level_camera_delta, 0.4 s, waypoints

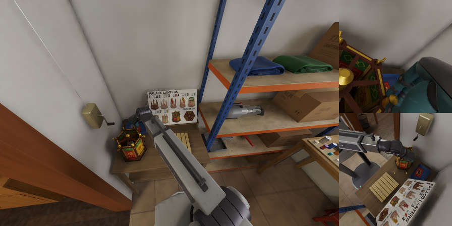R -256 667 534, -1 100 -1, -82 -1 58, 5, tips 14 37 122, 24 59 122, 5 55 121, -8 29 64, -17 31 56. Base. Camera 880, 0 70 72, 100 0 0

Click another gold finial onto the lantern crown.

R500497500500500500504t500498500i500501500m500502500r500500500l501500500 B500500500
